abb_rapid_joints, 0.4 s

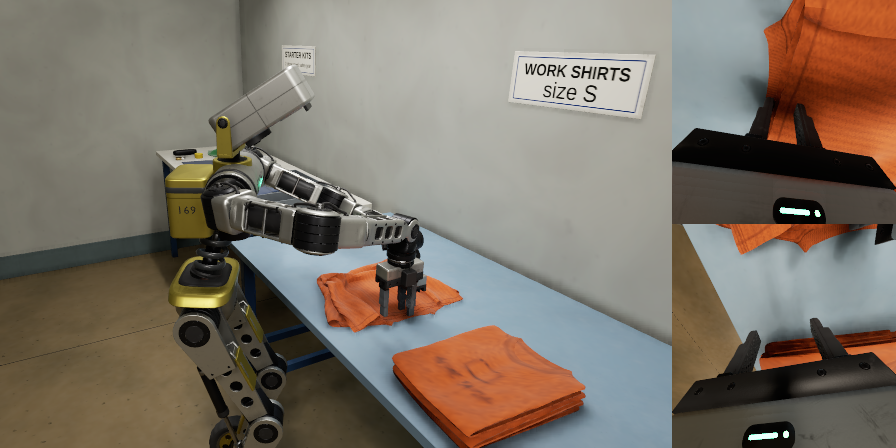R joints 98 49 -109 97 -86 77 -71, 463 -241 119, -1 0 -100, 88 47 -1, 70. L joints 68 -13 -77 36 64 -81 75, 524 -70 16, 2 -4 -100, -46 89 -4, 30. Torso joints 418. Base. Camera 242 -1301 724, 6 94 -34, 100 -5 2
T_ROB_R: MoveAbsJ [98.0,48.8,-109.0,97.4,-86.1,76.8,-71.1], vmax, fine, tool0;
T_ROB_R: g_MoveTo 70.1;
T_ROB_L: MoveAbsJ [68.3,-12.9,-77.2,35.7,64.3,-80.6,75.0], vmax, fine, tool0;
T_ROB_L: g_MoveTo 29.9;
Set_torso [417.6];
Set_base [0.0,0.0,0.0];

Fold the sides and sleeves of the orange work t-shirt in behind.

T_ROB_R: MoveAbsJ [98.0,48.7,-109.0,97.3,-86.1,76.8,-71.1], vmax, fine, tool0;
T_ROB_L: MoveAbsJ [67.7,-11.1,-77.4,38.7,64.0,-81.0,76.1], vmax, fine, tool0;
T_ROB_L: g_MoveTo 23.8;
